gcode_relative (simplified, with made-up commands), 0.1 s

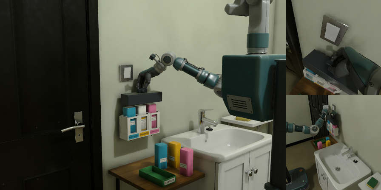R 714 68 1165, 5 34 -94, 97 19 13, 13, tips 17 32 124, 21 61 126, 4 59 125, -13 57 122, -28 56 109. Base. Camera -641 959 1384, 82 -55 -15, -56 -83 -1

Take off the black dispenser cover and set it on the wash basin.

G91 G1 X-0.9 Y-22.8 Z1.5 A0.4 B-1.8 C-0.3 S0.1
M100 (thumb) -1.1 -3.6 2.5
M100 (index) 0.4 2.1 1.0
M100 (middle) 0.1 1.0 0.5
